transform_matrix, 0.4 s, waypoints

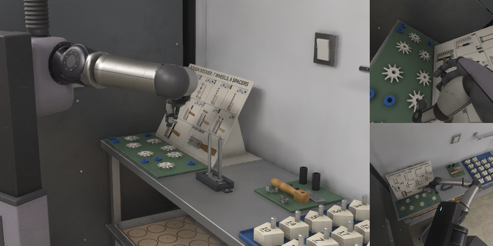R 384 -195 122, -14 16 -98, 74 67 0, 31, tips 13 10 91, 13 70 92, 5 37 62, -9 34 55. Base. Camera -977 -1277 593, 78 58 -26, 60 -80 0
matrix: -0.653 0.743 -0.143 0.384 0.727 0.669 0.157 -0.195 0.213 -0.002 -0.977 0.122; gripper: 0.031; thumb: 0.013 0.010 0.091; index: 0.013 0.070 0.092; middle: 0.005 0.037 0.062; ring: -0.009 0.034 0.055
base: 0.000 0.000 0.000

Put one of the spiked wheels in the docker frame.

matrix: -0.786 0.574 -0.229 0.335 0.554 0.819 0.149 -0.242 0.273 -0.009 -0.962 0.038; thumb: 0.012 0.009 0.091; middle: 0.005 0.037 0.063; ring: -0.009 0.034 0.056
